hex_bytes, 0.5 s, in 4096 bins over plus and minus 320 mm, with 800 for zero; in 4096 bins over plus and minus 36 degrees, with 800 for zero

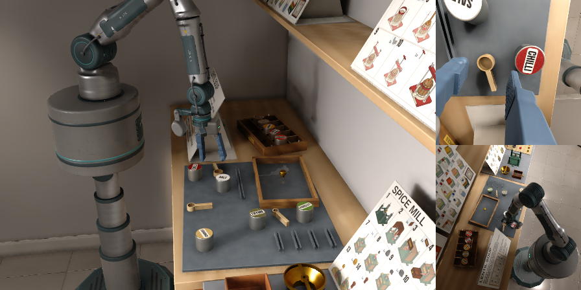R -76 764 1485, 0 100 1, -97 0 26, 62. Base. Camera 847, -2 43 90, 100 4 0

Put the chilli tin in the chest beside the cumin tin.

8839168047F97FEA5850A800800800
